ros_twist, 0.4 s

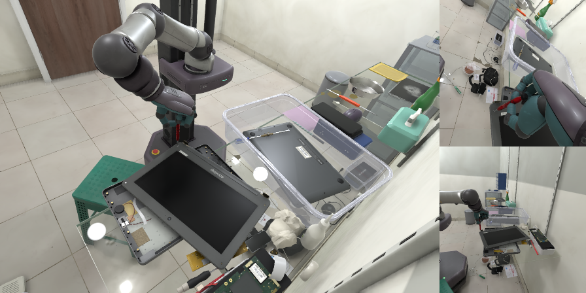R 476 -389 90, 3 3 -100, 36 93 4, 1, tips 19 35 106, 19 55 108, 7 45 63, -11 44 56, -22 42 51. Camera 878 -664 503, -48 53 -70, 65 75 12

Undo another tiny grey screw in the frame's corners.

twist: {linear: {x: -0.002, y: -0.001, z: 0.010}, angular: {x: 0.00, y: 0.00, z: 0.00}}
gripper: {position: 0.000}
thumb: {thumb_x: 0.000, thumb_y: 0.000, thumb_z: 0.000}
index: {index_x: 0.000, index_y: 0.000, index_z: 0.000}
middle: {middle_x: 0.000, middle_y: 0.000, middle_z: 0.000}
ring: {ring_x: 0.000, ring_y: 0.000, ring_z: 0.000}
little: {little_x: 0.000, little_y: 0.000, little_z: 0.000}
